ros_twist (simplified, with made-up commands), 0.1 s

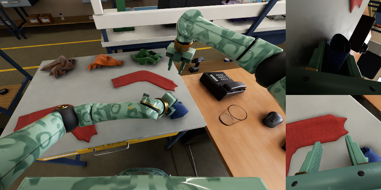R 596 -164 920, 0 0 -100, -52 -85 0, 46. L 449 -154 830, 47 -64 -61, 35 -50 79, 31. Base. Head 0 54. Camera 166 0 1297, 58 0 -81, 0 -100 0

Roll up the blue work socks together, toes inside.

right_twist: {linear: {x: 0.000, y: 0.000, z: 0.000}, angular: {x: 0.00, y: 0.00, z: 0.00}}
right_gripper: {position: 0.046}
left_twist: {linear: {x: 0.003, y: -0.015, z: 0.023}, angular: {x: 0.00, y: 0.00, z: 0.00}}
left_gripper: {position: 0.042}
cmd_vel: {linear: {x: 0.000, y: 0.000}, angular: {z: 0.00}}
head: {pan: 0.00, tilt: 0.00}
